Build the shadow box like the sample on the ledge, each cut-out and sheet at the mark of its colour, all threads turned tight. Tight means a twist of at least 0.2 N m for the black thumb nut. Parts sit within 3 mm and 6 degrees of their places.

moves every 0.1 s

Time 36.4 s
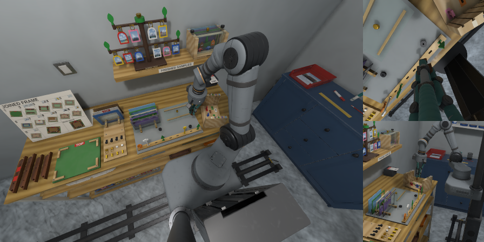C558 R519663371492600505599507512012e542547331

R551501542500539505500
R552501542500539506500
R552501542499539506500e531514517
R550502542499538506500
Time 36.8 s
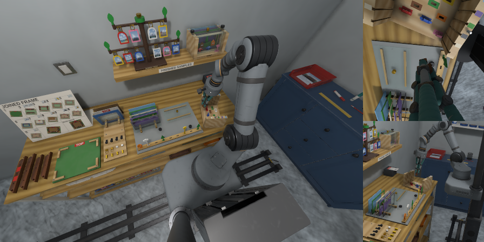C558 R541663389487599509588515456012e554552339

R548510540499537507500
R544522537499534507500
R532540527499524504500
R519554516500514502500
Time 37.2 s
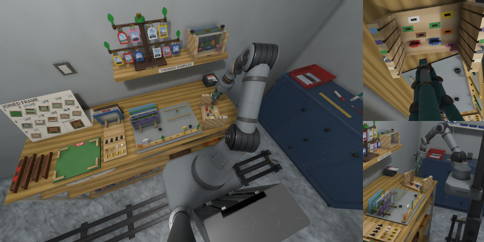C558 R558673405482598512556520420012e565563351

R507559507501506500500
R502556501
R499545499
R499533499
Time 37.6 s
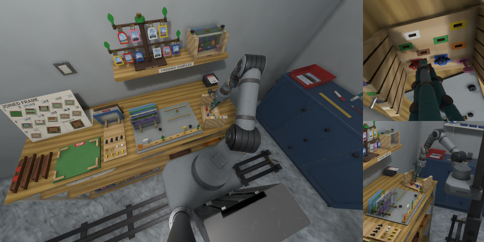C558 R561696406483598513551520417012e569577361

R498517500
hold
R499500499500500500500
hold
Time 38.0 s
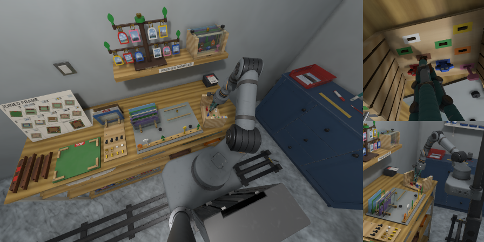C558 R561700406483598514552521417012e568580362

hold
R500503500
R500505501
R500504501
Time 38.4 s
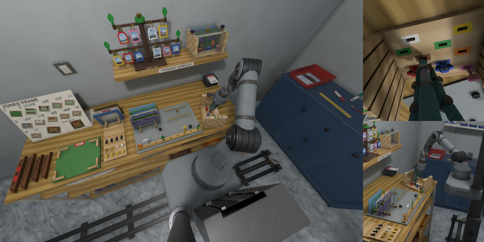C558 R560701406483598514552521417012e569581363

R500502500
R501501500
R503501500
R504501499
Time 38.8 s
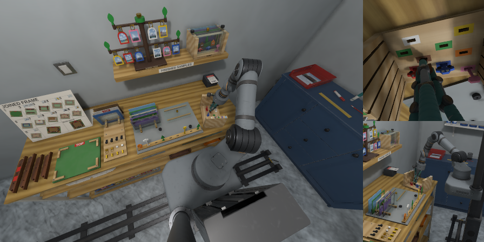C558 R561702407483598514552521417012e569582363

hold
R502500498500501500500
R501500497
R500501497500500499500
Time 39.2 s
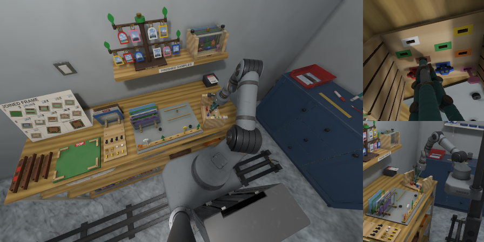C558 R562702406482597514551521417012e570582362

R499501498500500497500
R498503498498500495500
R498504500497499494500
hold
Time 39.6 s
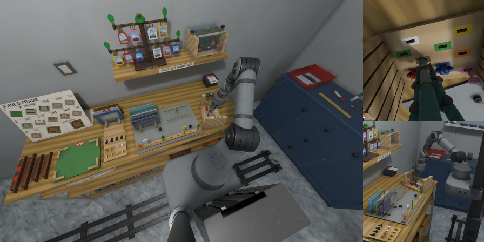C558 R561702406489598513553517417012e566580364

R499503499499500499500
hold
hold
R499502499498500497500
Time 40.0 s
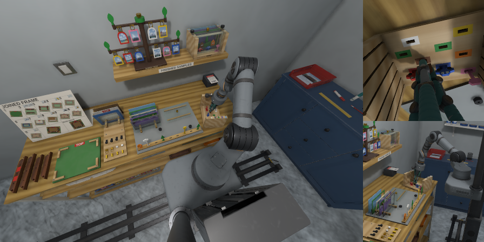C558 R560703406489599513553517417012e565581365

R498503500497500495500
R497504501495500495500
R497504501495500495510
R498503501497500496507
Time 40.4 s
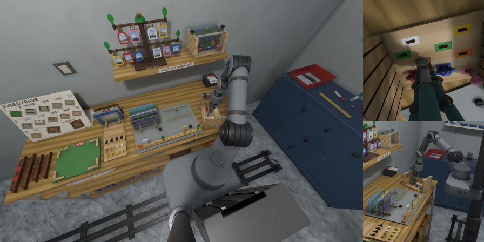C558 R560704407496600507554507416012e559582369

R499501500
hold
hold
hold
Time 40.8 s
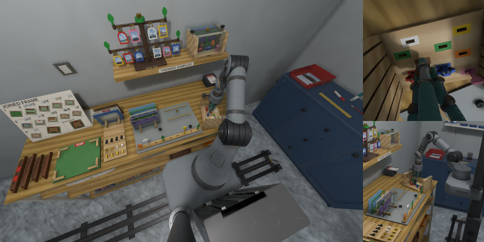C558 R559704407498600506554506416019e558582370

R500500500
hold
hold
hold
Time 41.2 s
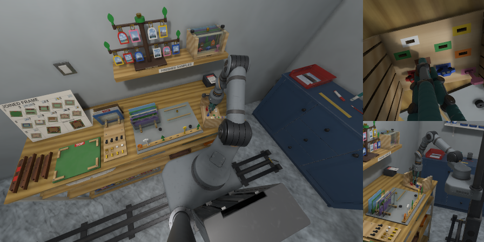C558 R559704407498600506554506416019e558582370

R500487500
R500473500
R500463500
R499458499
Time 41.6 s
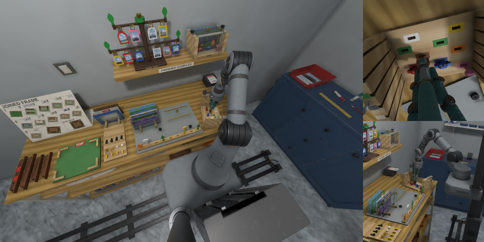C558 R559694407498600506554506416019e558574366

R495450497499498500500
R487446493499495500509
R472456484499489499500
R458470475499483499500
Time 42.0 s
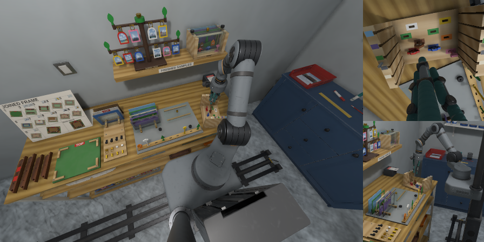C558 R553673403498600506561506421026e553560355

R449485470499480499500e475482477
R446496468499479499500
R446500467499479499500
R445501467499479499500
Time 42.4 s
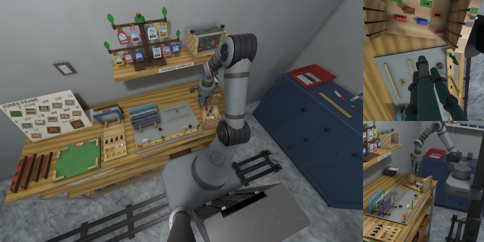C558 R531669389498600506582505443028e541553346

R446501468498478499500
R446500468498478499500
R447500467499479500500
R447500467499479500500
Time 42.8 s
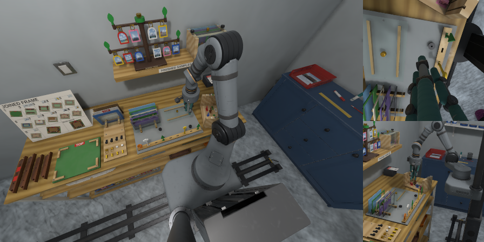C558 R508669375499600505596502473028e527550340

R446500467499479500500
R446500469499479500500
R446500468499479499500
R446500468499479499500
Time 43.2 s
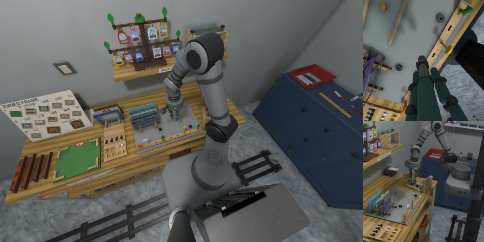C558 R485669361499600504600500504028e512549334

R446500467499479500500
R446500467498478500500
R446500468499479500500
R447500468499479500500e467508486
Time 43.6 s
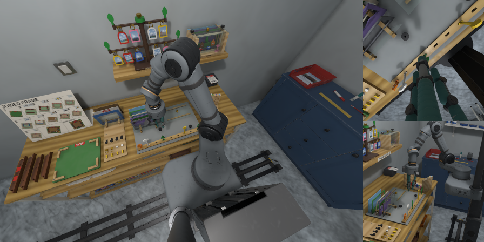C558 R461669346500600502593499536028e496551329

R447500468499479500500
R447501468499479500500
R447507469499479501500
R450516470499480501500
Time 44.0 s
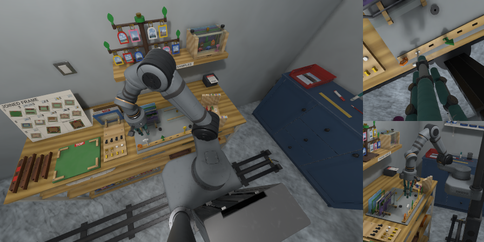C558 R438670332500600501577499564028e479555322

R460531476499484501500
R472544484499489501500
R485544492500494501500
R495535498
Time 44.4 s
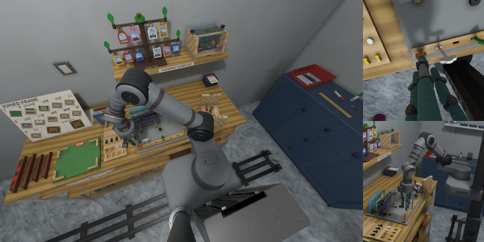C558 R425686324501600500564499577028e463567319

R500519500
R501506501
R501500501
hold
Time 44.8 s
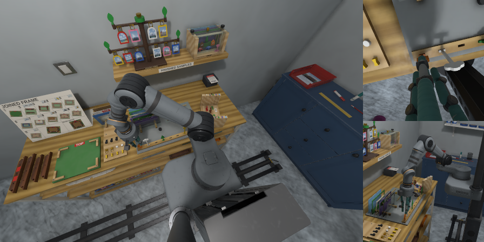C558 R425691324500600501564500577028e460570319

R500502500
R501511499
R502521499
R501527499
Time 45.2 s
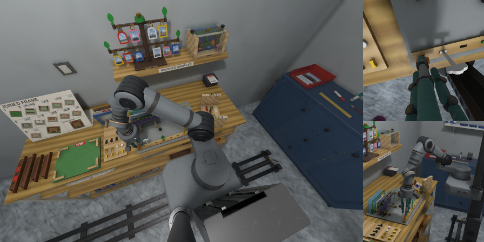C558 R425694323500600500564500577028e458573319

R500525500
R500515500
hold
hold
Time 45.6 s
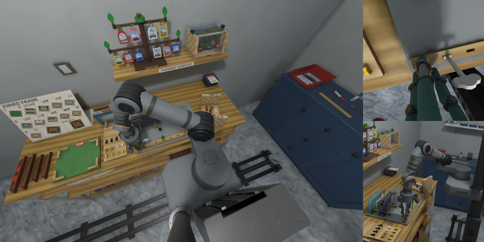C558 R426703323500600500564500577028e456578320

R501499500499500500472
R500500500
hold
hold
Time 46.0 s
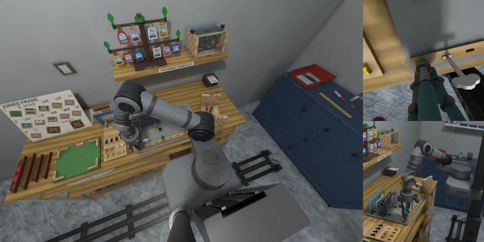C558 R426703323500600500564501577014e456578320

hold
hold
hold
hold
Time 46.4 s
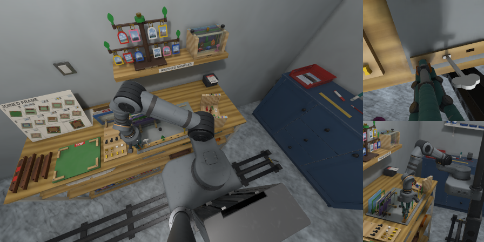C558 R426703323500600500564501577012e456578320

hold
hold
R500486500
R500470500
R500455500
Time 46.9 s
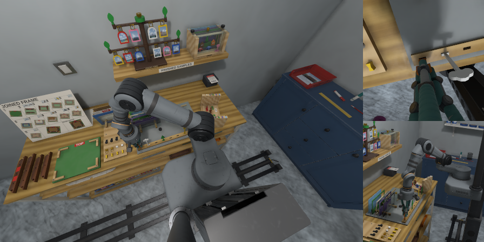C558 R426699323499600500564501577012e459574320

R502445501
R508441504500503500500
R516444508500507500500
R531454514499512500500
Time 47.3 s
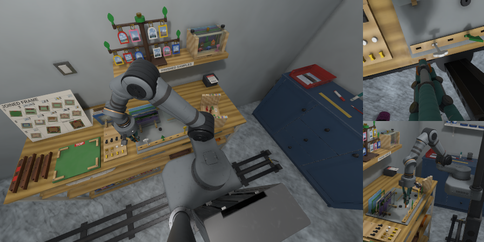C558 R429672325498600500568502574012e473558319

R544466520498517500500
R552482525497520500500
R555493527497521500500
R556499526497522500500
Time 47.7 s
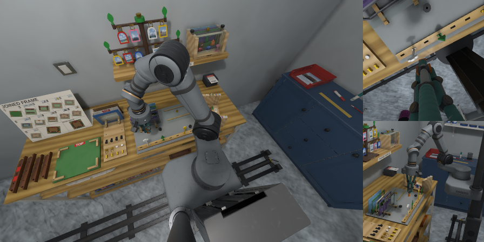C558 R450663335496600497585505552012e493549324

R556500526498522500500
R556500526498522500500
R556500526497522500500
R556500527497521500500
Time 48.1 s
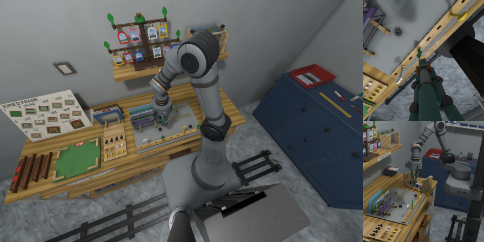C558 R471663345494600495597507525012e512546328

R556500527497521500500e540500509
R556500526497522500500
R556500526497522500500
R556501526497522499500
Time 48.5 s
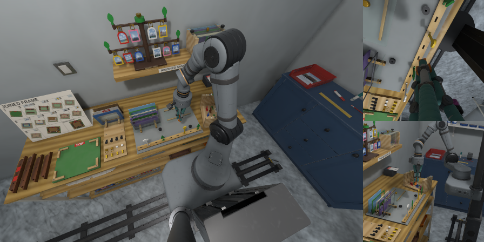C558 R498663359490599492599509488012e528546332

R555501527497521499500
R555500526496521499500
R556500526496522499500
R557501526496522498500
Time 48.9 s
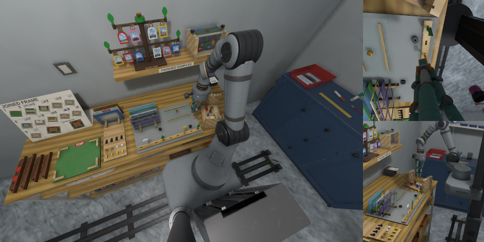C558 R519663369488599490591507460012e542548338

R556501527496521498500
R555501527497521498500
R555503526496521498500
R552513523496520498500
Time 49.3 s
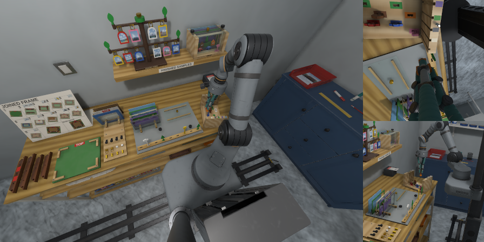C558 R547663382485598487571501429012e555553346

R547527519497518499500
R532543510498512499500
R517554501500506499500
R505555496501502498500e510530518
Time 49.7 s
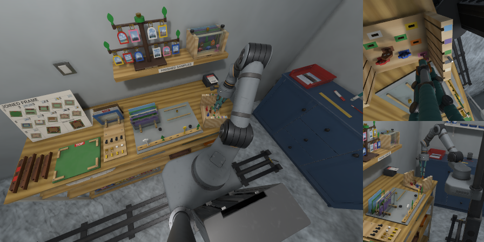C558 R561680386483597485556497417012e565566358

R499551494
R498542495
R499530498
R499515500
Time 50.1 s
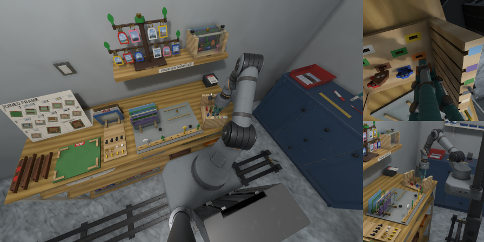C558 R562699385484598486555497417012e568577364

R499505500
hold
hold
R499502501
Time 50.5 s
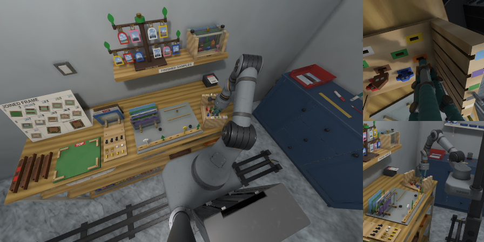C558 R562700385484598486556497417012e568578364

R499504501
R500504501
hold
R501501500
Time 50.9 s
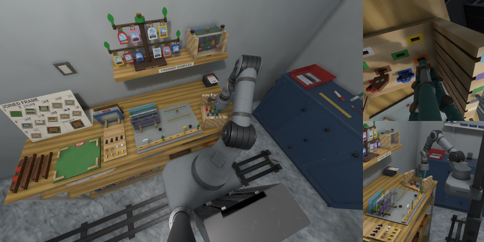C558 R562702385484598486556497417012e568579365

R502501500
R503501501
R503501501
R502501502
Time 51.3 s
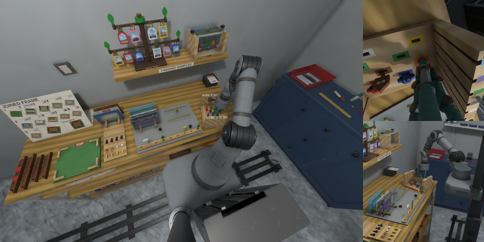C558 R563702385484598486556497417012e568580365

R500501503
hold
R499501502501500498500
R498502501502500495500
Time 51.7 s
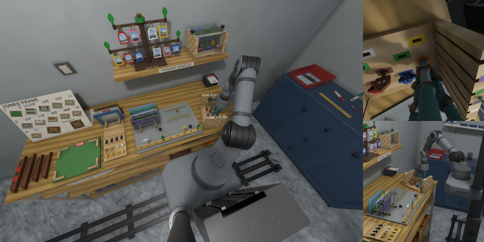C558 R562702386484598486555497417012e568580366

R497503500502500494500
R498502501502500496500
hold
R500500501
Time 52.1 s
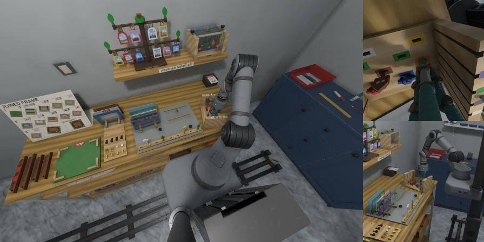C558 R562703386491599488555495417012e564579366

hold
hold
R499502500502500497500
R498503499503500495500
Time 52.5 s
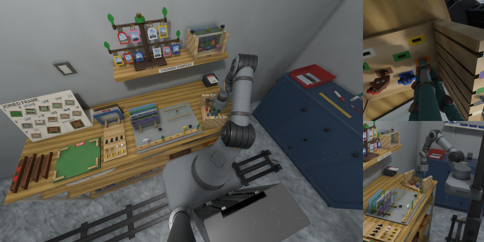C558 R562703386491599489555495417012e563578366

R498504499505500495500
R498503499505500496510
R498502499503500498507
hold
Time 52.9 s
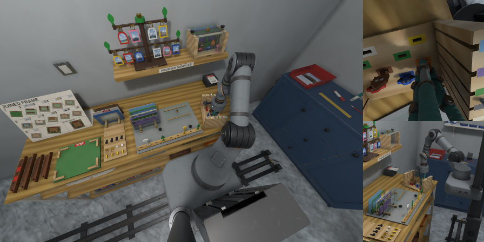C558 R561704385498600496555498416017e560576365

hold
hold
hold
hold
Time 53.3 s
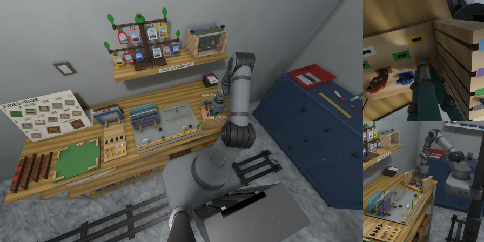C558 R560704385498600496555497416019e560576365

R500487502
R500472503
R500461504
R499455505500499500500
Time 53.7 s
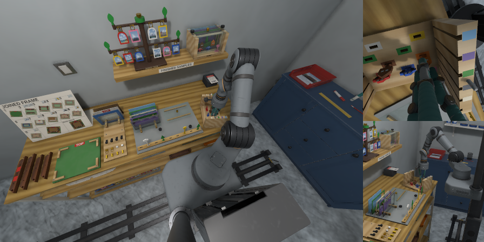C558 R560696386498600496555498416019e560569360

R496448504500493500500
R491445500500485501509
R484456491500472503500
R477474482500460504500
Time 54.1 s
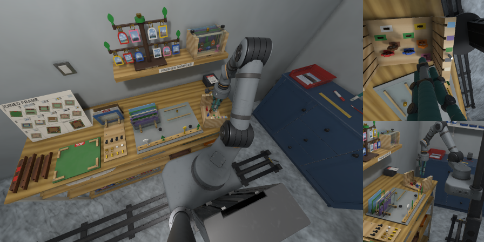C558 R558674386498600497567499426021e557555348

R474490478501454504500
R473498478501453504500
R473500477502453504500
R474500477502454504500
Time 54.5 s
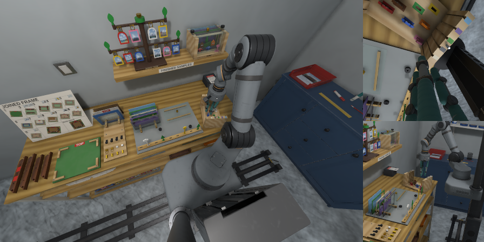C558 R547670377495600497599505485028e552551341

R474501477502454504500
R474504478503455504500e493499488
R475517479503456504500
R479531480503461504500
